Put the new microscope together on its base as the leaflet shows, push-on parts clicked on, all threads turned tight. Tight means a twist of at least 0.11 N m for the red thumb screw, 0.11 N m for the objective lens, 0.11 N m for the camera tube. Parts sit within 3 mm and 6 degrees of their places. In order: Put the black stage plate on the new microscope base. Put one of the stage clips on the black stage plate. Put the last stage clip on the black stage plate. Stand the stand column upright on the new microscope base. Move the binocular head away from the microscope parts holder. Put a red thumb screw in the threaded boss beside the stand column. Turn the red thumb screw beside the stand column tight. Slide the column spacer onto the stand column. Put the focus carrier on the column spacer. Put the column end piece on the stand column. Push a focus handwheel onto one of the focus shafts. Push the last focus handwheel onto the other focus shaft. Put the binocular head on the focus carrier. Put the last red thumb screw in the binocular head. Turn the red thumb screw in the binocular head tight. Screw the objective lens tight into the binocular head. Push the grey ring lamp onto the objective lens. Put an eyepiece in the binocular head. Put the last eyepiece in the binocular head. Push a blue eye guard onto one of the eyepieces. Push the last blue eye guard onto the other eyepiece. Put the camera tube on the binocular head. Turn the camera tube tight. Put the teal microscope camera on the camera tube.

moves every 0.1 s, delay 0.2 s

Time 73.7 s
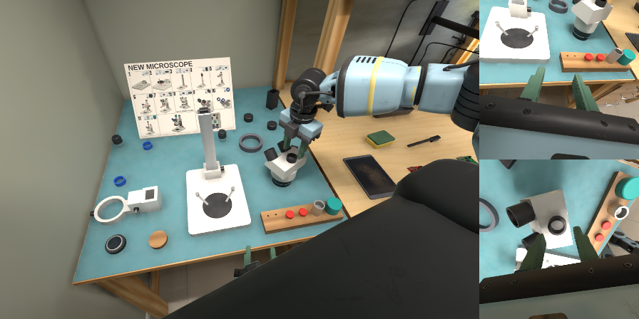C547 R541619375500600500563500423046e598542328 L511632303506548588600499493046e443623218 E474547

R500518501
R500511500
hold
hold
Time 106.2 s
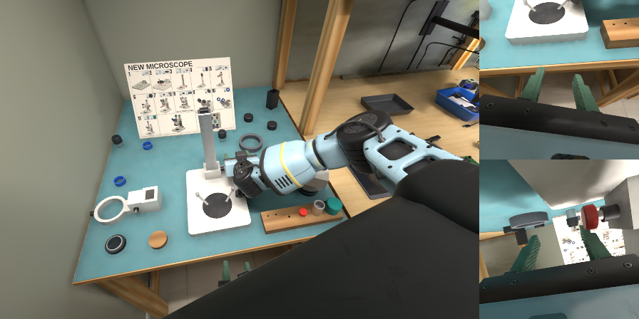C547 R497641392483541590402500482067e564570333 L496651301484555582597525502046e440624215 E474547

R500515504
R500517514
R500520520
R501522524
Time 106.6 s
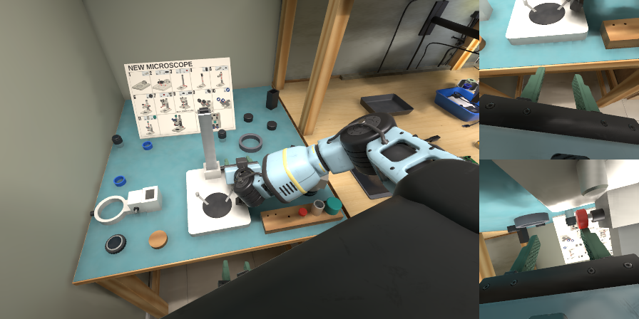C547 R497643392483539590402499482066e563572333 L496651301484555582597525502046e439624216 E474547

R502523525
R502522523
R502518513
hold
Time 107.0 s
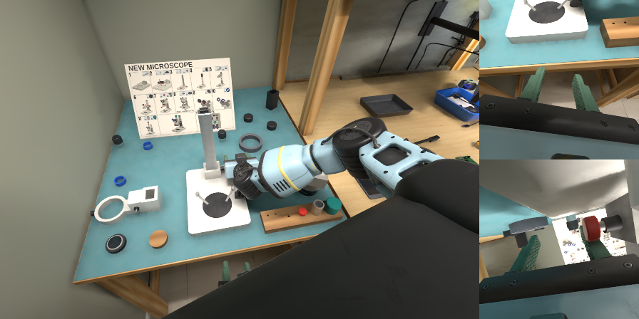C547 R496647401482541590402498482067e559575332 L496651301484555582597525502046e440624215 E474547

R502511501
hold
hold
hold
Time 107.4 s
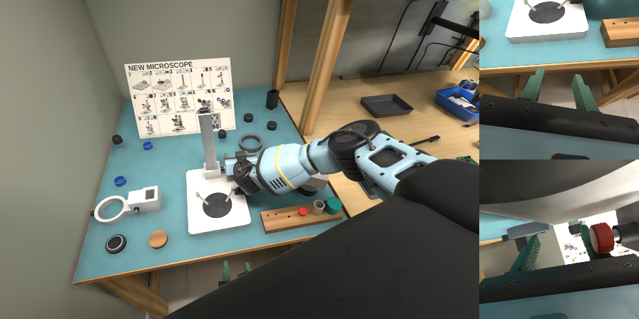C547 R496648403482542589402497482067e559575332 L496651301484555582597525502046e440624215 E474547

R502509501 L498499502
R501503503501500498500 L492495502501496498500
R501495503501500499500e499494503 L485490503502493497500
R501486498 L480487503503490496500
R502478490501501500500 L476485502504489496500
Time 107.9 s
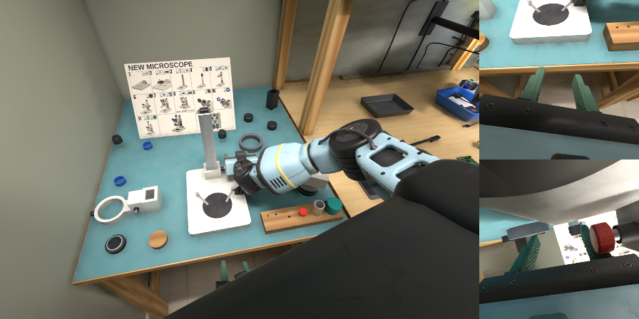C547 R496648403482543589402497481067e559573332 L493649301481554582597522507046e439624214 E474547

R509475486 L472484499504487496500e494499495
R515471488499502499500 L469483498504486496500e493500495
R522468497496504499500 L468483499505486496500e494500494
R527465504494505499500 L469485497504487496500e495500493
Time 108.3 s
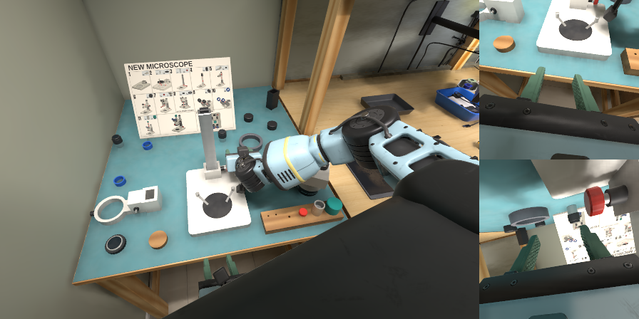C547 R500637398484543589401498483067e567566334 L481641301469551580595515527046e437624212 E474547

R527462506494504500500 L475488497504489497500e497500495
R525464502494503500500 L483492497503492498500
R520470499495502501500 L492496498501496499500
R515476498496501501500
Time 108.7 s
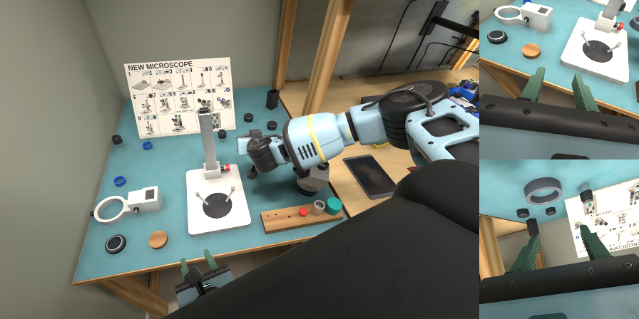C547 R511621399489551586401497490067e580553334 L470636300459548577590509543046e435624209 E474547

R512482497496501500500 L500501500
R509485497497501500500
R505492498
hold
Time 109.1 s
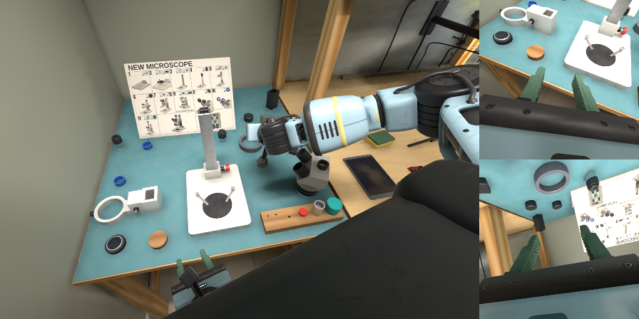C547 R517611398490555583401495491067e588547332 L470636300458548577590508544046e435624209 E474547

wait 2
R500500500
B501500500
B506497503
B515493509
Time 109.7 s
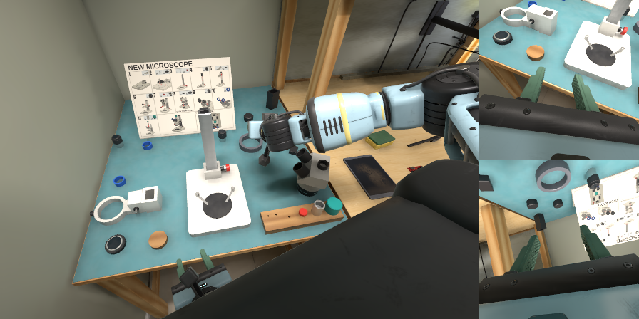C547 R517611398490555583400495491067e588547332 L470636300458548577590508544046e435624209 E474547

B527489515
B538485520
R499503503499500500500 B546481524
B552478528
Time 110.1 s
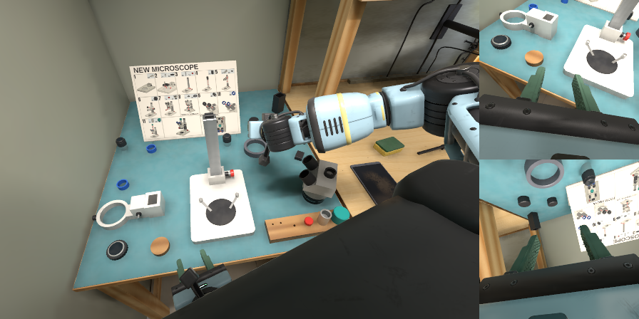C547 R517610398490555583400495491067e588547333 L470636300458548577590508544046e435624210 E474547

B557477531
B560476532
B559476532
B556477531
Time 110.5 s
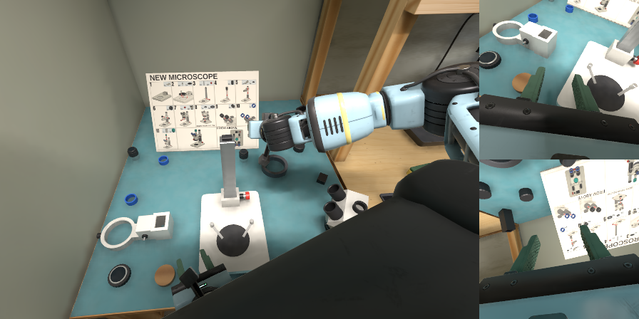C547 R517611398490556583400495491067e588547332 L469636300458548577590508544046e435624209 E474547

B552479528
B546481524
B537485520
B527489516
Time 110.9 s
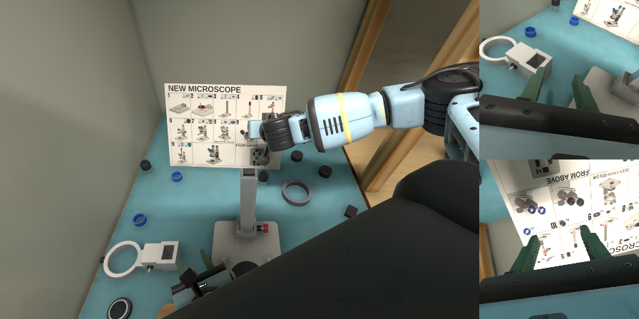C547 R517611397490556582400495492067e588546331 L470636300458549577590508544046e435624209 E474547

B517493510
hold
hold
hold
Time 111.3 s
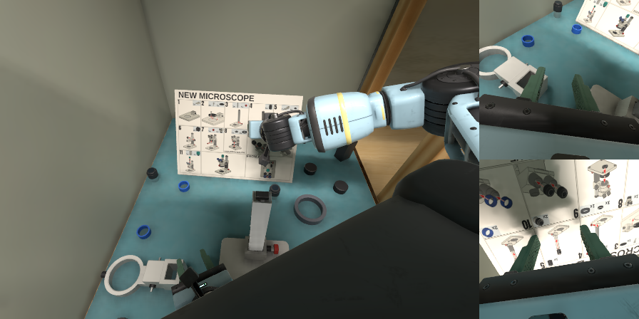C548 R517611397490556582400495492067e589546331 L470636300458549577590508544046e435624208 E474547

hold
hold
hold
hold
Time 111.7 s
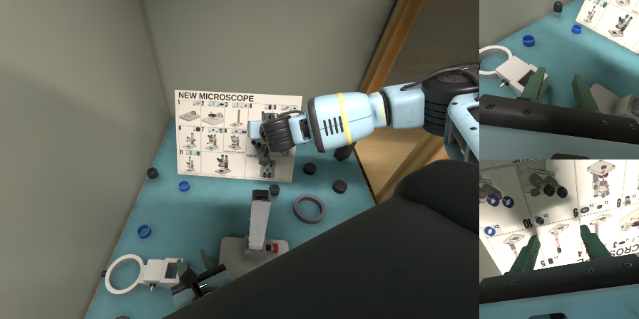C547 R517611397490556582400495491067e589547332 L470636300458548577590508544046e435624209 E474547

hold
hold
R500501500500501501487
R503502499499505504500
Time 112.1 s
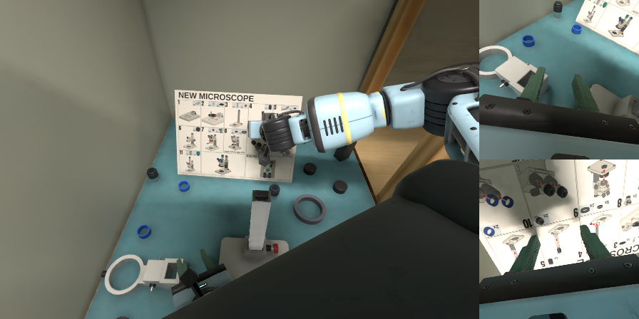C547 R517611398490556583400495491067e589547332 L470636300458548577590508544046e435624209 E474547

R506503498498509508500
R508503498497512511500
R508502499497513512500
R508500500498513512500
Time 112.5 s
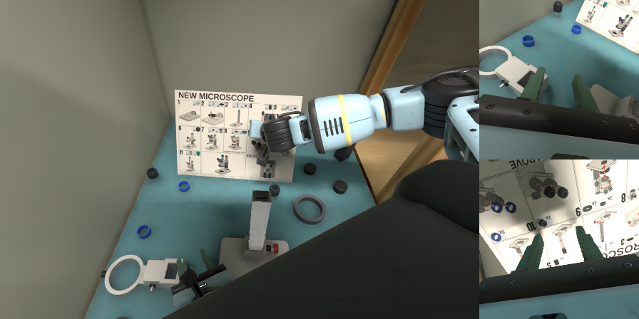C547 R519612397494557582401484504054e589548331 L470636300458548577590508544046e435624209 E474547

R508500499498514513500
R508499499498514512500
R508498500498514512500
R508499500499514512500
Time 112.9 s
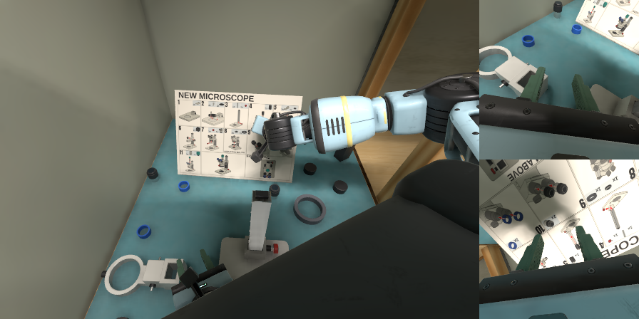C547 R523612397500559581409466524054e591550331 L470636300458548577590508544046e435624209 E474547

R508498500499514512500
R508498500499514512500
R507498500500514512500
R507498500500514512500e500500500
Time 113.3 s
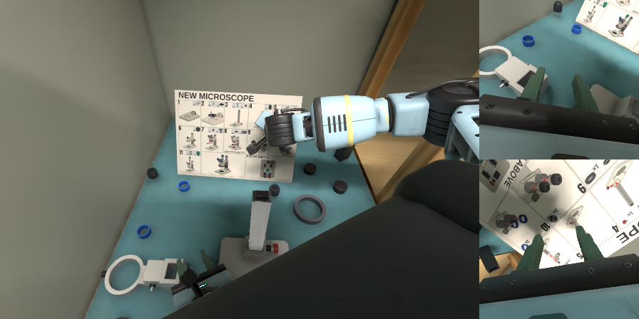C547 R526611396506561579424451543054e592552330 L470636300458548577590508544046e435624209 E474547

R508498500500514511500
R508498500500515511500
R508498499500515512500
R507498500501514512500
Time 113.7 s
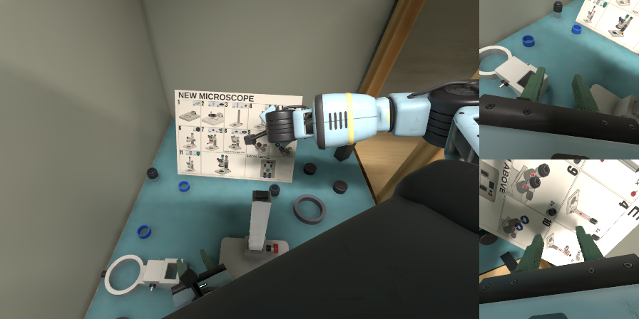C547 R530610396512562578445439557054e592553330 L470636300458548577590508544046e435624209 E474547

R508497500501514511500
R508498500501515511500
R508497500502515511500
R507497500502515511500
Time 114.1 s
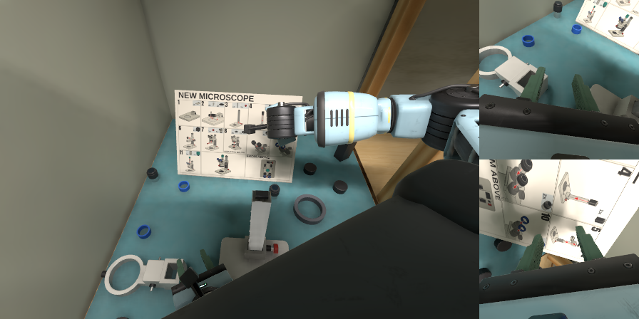C547 R533609396518563575471430565054e593554329 L470636300458548577590508544046e435624209 E474547

R507497500502515511500
R507498500502515511500
R508498500502515511500
R508498500502515510500
